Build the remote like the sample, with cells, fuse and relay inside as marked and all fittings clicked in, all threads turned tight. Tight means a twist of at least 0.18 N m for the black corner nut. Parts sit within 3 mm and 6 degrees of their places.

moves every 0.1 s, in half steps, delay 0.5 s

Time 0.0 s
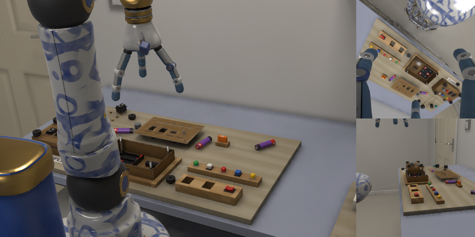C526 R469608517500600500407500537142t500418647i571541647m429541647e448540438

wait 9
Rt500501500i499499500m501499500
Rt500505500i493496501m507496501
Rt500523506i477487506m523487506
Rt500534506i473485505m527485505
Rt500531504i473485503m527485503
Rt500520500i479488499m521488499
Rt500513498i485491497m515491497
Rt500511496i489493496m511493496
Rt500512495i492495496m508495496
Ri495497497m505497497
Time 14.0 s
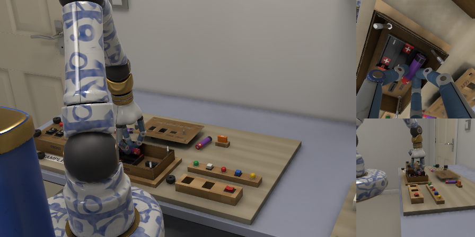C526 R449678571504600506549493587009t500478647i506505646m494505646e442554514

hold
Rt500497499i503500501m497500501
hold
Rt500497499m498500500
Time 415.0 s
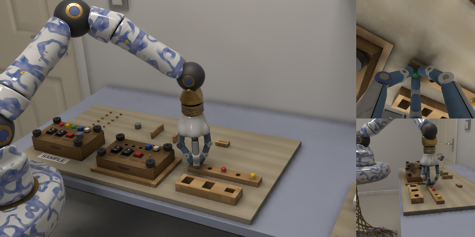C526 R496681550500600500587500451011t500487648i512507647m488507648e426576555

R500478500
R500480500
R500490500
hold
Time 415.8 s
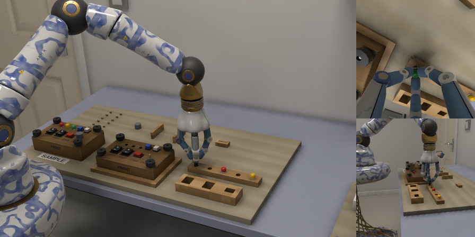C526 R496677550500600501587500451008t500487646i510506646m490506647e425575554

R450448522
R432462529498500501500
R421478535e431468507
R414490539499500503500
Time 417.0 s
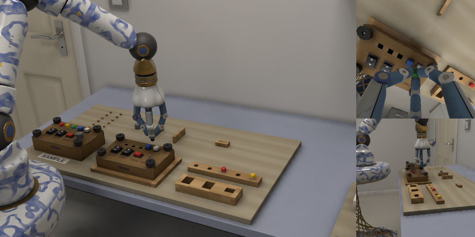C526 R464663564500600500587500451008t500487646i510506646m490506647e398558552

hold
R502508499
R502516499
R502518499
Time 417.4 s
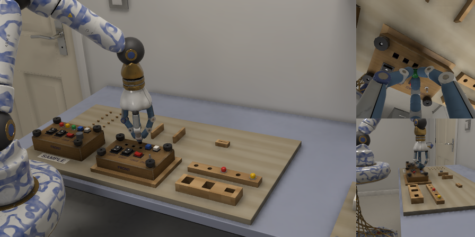C526 R457667567499600500587500450008t500487646i510506646m490506647e393557553

R500516500
R500516500
R500514500
R499508498
hold
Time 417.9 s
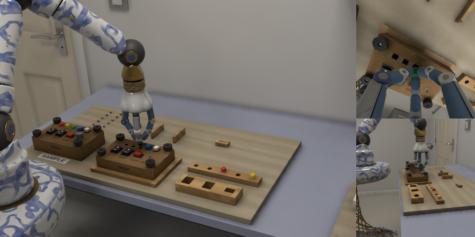C526 R457668567499600500587501450008t500487646i510506646m490506647e394558554

R500500500
hold
Rt500508496i490495495m511494494
Rt500503498i497498498m504498498
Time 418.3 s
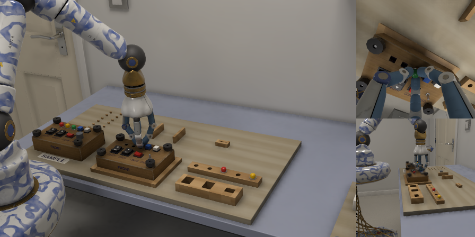C526 R457672567499600500587501450008t500487646i510506646m490506647e395559555

Rt500499500i501500500m499500500
Rt500499500i501501500m499501500
Rt500498500i501501500m498501500
Rt500498500i502501500
Rt500496500i503502500m497502500
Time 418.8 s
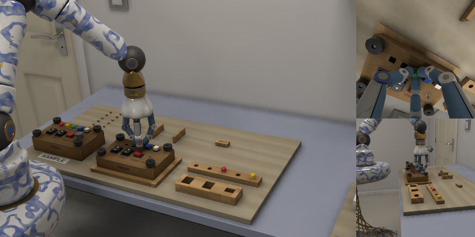C526 R457673567499600500587501450009t500487646i510506646m489506647e395559555

Rt500498500m497502500
Ri502501500
Ri502501500
hold
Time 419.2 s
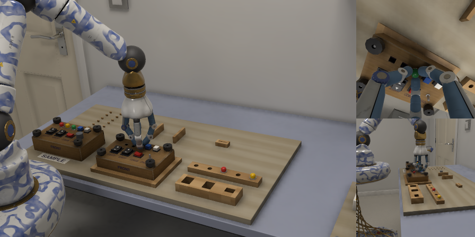C526 R457673567499600500587501450013t500484647i512507647m487507647e395559555

hold
R505478497t500496500i503502500m497502500
R514458493e494492492
R542462478
R573476463
R593488453i501500500
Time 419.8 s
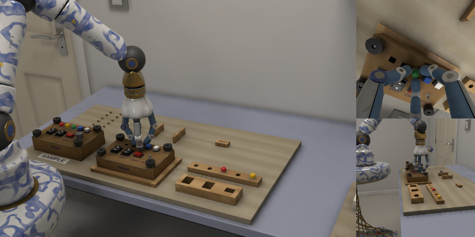C526 R457673567499600500587501450020t500482647i516509647m484509647e395559555

R596496451
R596500451
R596500451
R596500451
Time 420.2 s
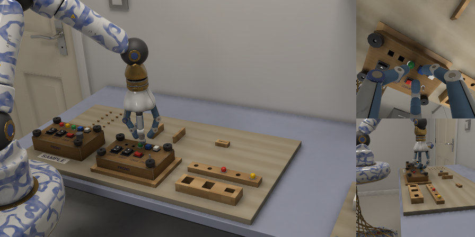C526 R459667566499600500587501450026t500479647i518511647m482511647e396558554

R596500451501498497500
R596500451e574546481
R597500453
R597500453
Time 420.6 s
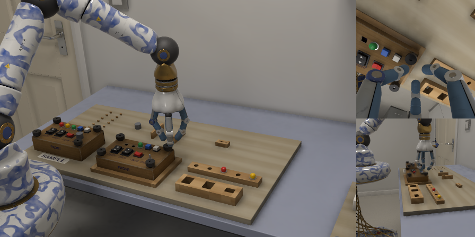C526 R482665554498600500587501450027t500478647i519511647m481511647e411564553

R596502451
R593508453
R585518460500500496500
R558534472
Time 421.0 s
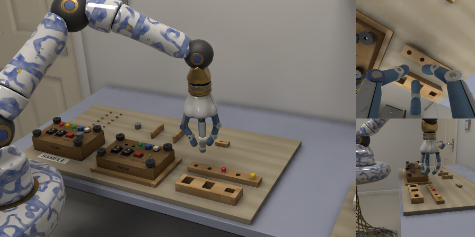C526 R501665545498600500587501451027t500478647i519511647m481511647e429573550

R529546487
R512532496
hold
hold
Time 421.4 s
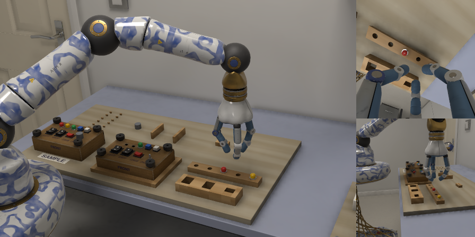C526 R524666533498600500587501451027t500478647i519511647m481511647e446587540

hold
hold
hold
R500518500501500502500
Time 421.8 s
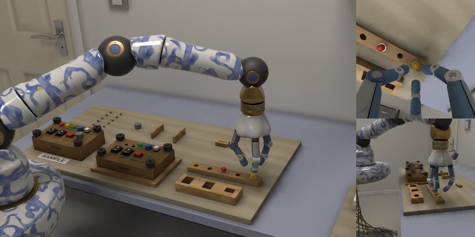C526 R533674529500600499587500451028t500478647i519511647m481511647e453596534

R501536502
R501538502
R498526501
R498514501
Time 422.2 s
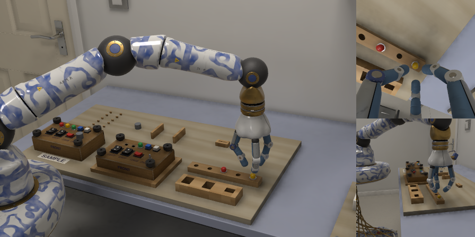C526 R533674529500600500587500451028t500478647i519511647m481511647e453596534

R500504500
hold
hold
Rt500505500i496498500m505497500
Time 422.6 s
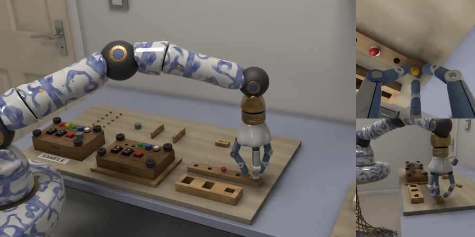C526 R533680530499600500587501451028t500478647i519511647m481511647e454599534

hold
Rt500505500i496497500m505497500
Rt500505500i495497500m505497500
Rt500505500i495497500m505497500
Rt500505500i495497500m505497500
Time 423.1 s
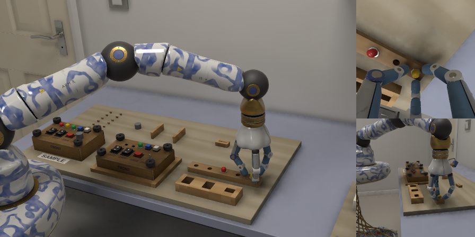C526 R533681530499600500587501451027t500478647i519511647m481511647e454600534

Rt500501500i495497500m501499499
Rt500503498i495498497m505497497
Rt500507496i491495494m510494494
Rt500510495i489494492m514492492
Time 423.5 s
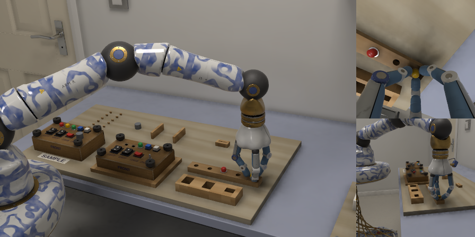C526 R533681530499600500587501451014t500485647i514508647m488507647e454600534

R500498500t500508496i491495495m511494494
R500494500
R500486500
R500478500i490494495
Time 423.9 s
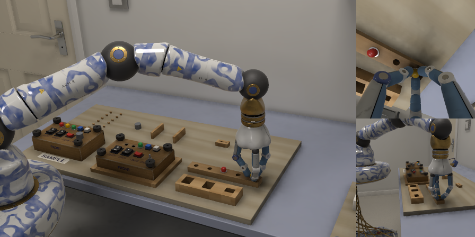C526 R533681530499600500587500451011t500486647i511506648m488507647e454600534

R500480500i490494494
R500490500t500508496m511493493
hold
Rt500509496m512493493
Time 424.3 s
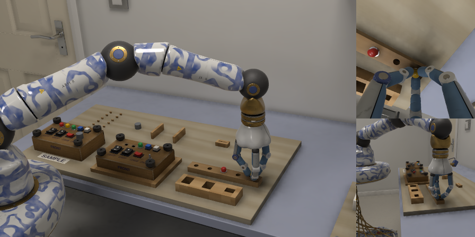C526 R533681530499600500587501451009t500487646i511506646m490506647e454599534

Ri489494494
R498486501i489493493
R493460504e490482507
R479444511t500510495i488493493
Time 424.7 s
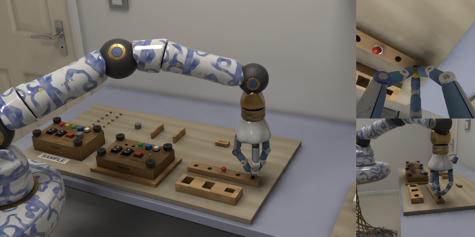C526 R533677530499600500587500451009t500487646i511506646m490506647e454598534

R456446523m513492492
R435456532498500501500t500511495i487493493
R421472539
R414486543
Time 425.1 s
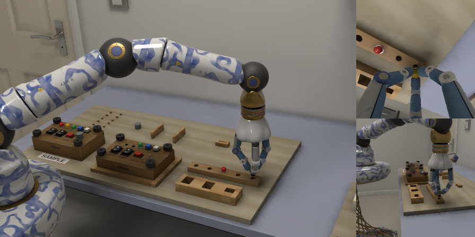C526 R532675530499600500587501451009t500487646i511506646m490506646e453597534

R409494546e426448544
R407498547e426454539
R407500547e426456530
R409500546e426460523
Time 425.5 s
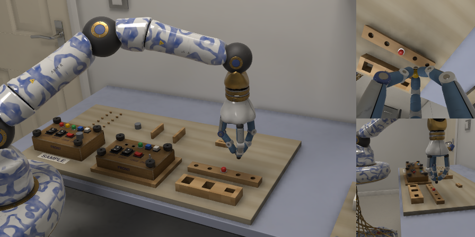C526 R524665534500600500587500451008t500487646i511506646m490506646e445586540

R409498546
R409498546499500503500
R407500547
R407500547
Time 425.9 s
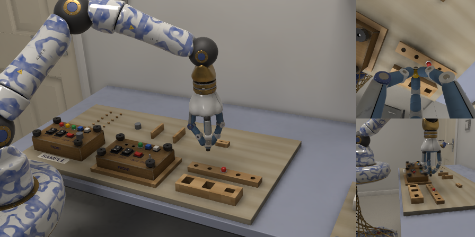C526 R502663545500600500587500451008t500488646i511506646m490506646e428573549

R409498546
R409498546
R409500546i488491492e433482497
R423508538
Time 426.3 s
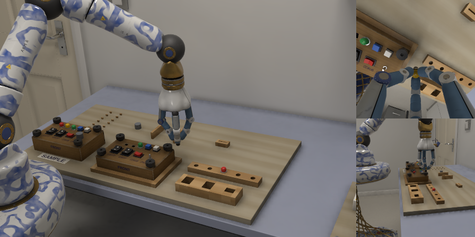C526 R482663555500600499587500451008t500488646i511506646m490506646e412564553

R448522525
R473524512499502503500
R489512506
hold
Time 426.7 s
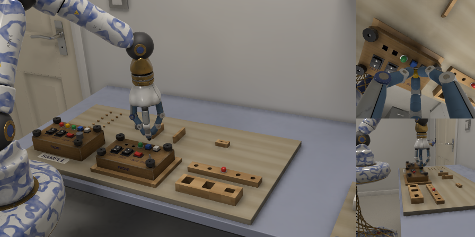C526 R461663565500600499587500451008t500488646i511506646m490506646e396557552

hold
hold
R502510499501500502500
R502518499
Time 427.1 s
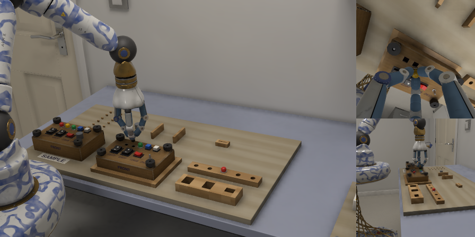C526 R451667570499600499587500450008t500487646i511506646m490506646e388556553

R502518499501500502500
R500516500
R500516500
R500514500
hold
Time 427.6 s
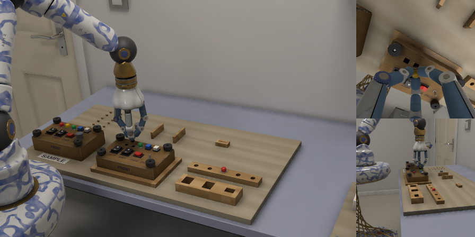C526 R451668570498600499587501450008t500487646i511506646m490506646e389557554

R500502500
hold
hold
Rt500508496i491494495m510493495
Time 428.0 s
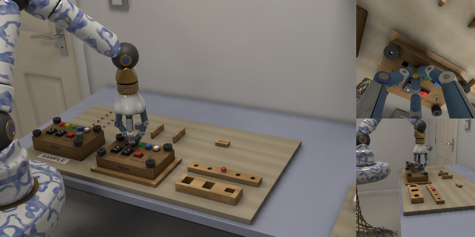C526 R451672570497600499587502450008t500487646i511506646m490506646e391559555

Rt500503499i497498499m503498499
Rt500499500i501500500m499500500
Rt500499500i501500500m499501500
Rt500498499i501501499m499501499
Rt500498499i502501499m498501499
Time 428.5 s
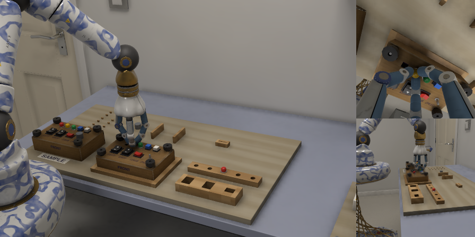C526 R451673570497600499587502450008t500487646i511506646m490506646e391559556

Rt500496500i504502500m497502500
Rt500497500i503501500m497502500
Rm497501500
Ri500501500
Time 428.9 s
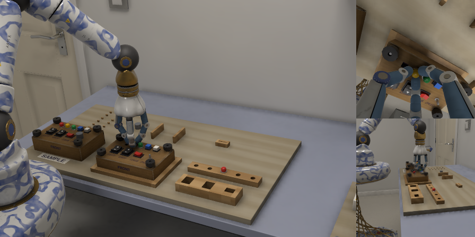C526 R451673570497600499587502450012t500486647i513507647m488507647e391559556

hold
hold
R504480495t500496500i504502500m497502500
R514464493
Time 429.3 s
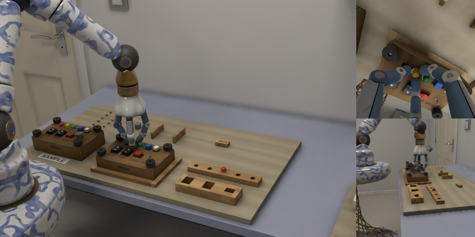C526 R451673570497600499587502450019t500482646i516508646m485509647e391559556

R543468479
R573482466
R589492458499498498500
R591496454
R593500453501500497500e566530506
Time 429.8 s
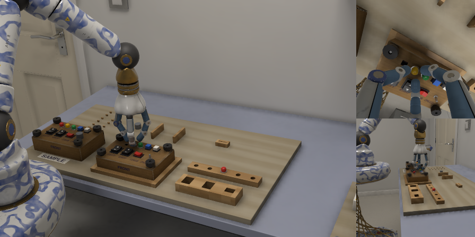C526 R452670569497600499587502450024t500480646i517510646m483510646e391558555

R594500455
R592500456
R591500454
R593500453501500497500
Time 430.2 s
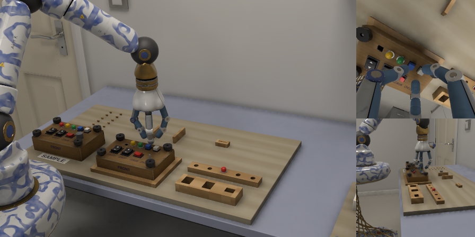C526 R468666562498600499587502451028t500478646i519511646m481511647e399559554

R592500456
R590504457500500496500
R583514461
R558530472
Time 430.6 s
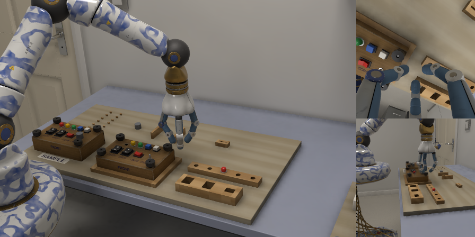C526 R488666552498600500587502451028t500478646i519511646m481511647e415566554

R529540487
R509528495
hold
hold
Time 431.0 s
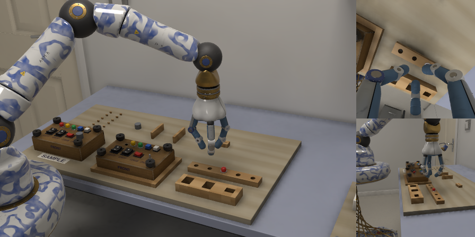C526 R508667543499600500587501451028t500478646i519511646m481511647e431575549

R499498503
hold
hold
R500520500e504512507
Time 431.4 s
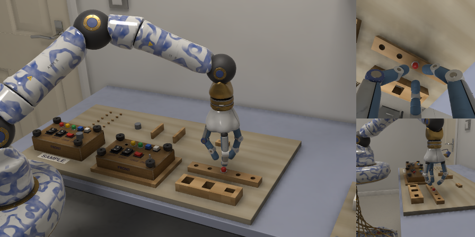C526 R514674539500600500587500451028t500478646i519511646m481511647e439582546

R500538500500498500500e507520510
R500536500
R499526498
R498514501
